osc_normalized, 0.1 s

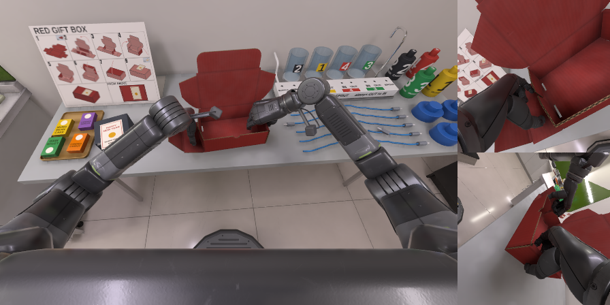R 485 -101 944, 30 13 -94, -18 98 8, 22, tips 15 21 125, 15 72 125, 6 43 74, -10 40 66, -22 39 60. L 450 122 953, -1 -4 -100, -99 -15 2, 39, tips 15 -10 124, 15 -83 125, 6 -44 74, -10 -40 66, -21 -39 60. Base. Head 0 58. Camera 62 0 1455, 53 0 -85, 0 -100 0

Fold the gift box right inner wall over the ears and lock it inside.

[0.008, 0.003, -0.062, 0.016, -0.027, 0.000, 0.91, 0.000, 0.000, 0.000, 0.000, 0.000, 0.000, 0.000, 0.000, 0.000, 0.000, 0.000, 0.000, 0.000, 0.000, 0.000, 0.000, 0.000, 0.000, 0.000, 0.000, 0.000, 0.18, 0.000, 0.000, 0.000, 0.000, 0.000, 0.000, 0.000, 0.000, 0.000, 0.000, 0.000, 0.000, 0.000, 0.000, 0.000, 0.000, 0.000, 0.000, 0.000, 0.000]
